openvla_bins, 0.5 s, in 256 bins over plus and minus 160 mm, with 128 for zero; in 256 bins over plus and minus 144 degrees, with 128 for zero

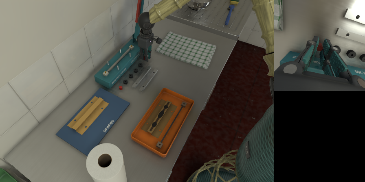R 50 -202 1175, 1 62 78, -52 67 -53, 15. Base. Camera 832, -1 -62 -78

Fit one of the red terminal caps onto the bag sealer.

119 92 91 128 128 128 1 128 128 128
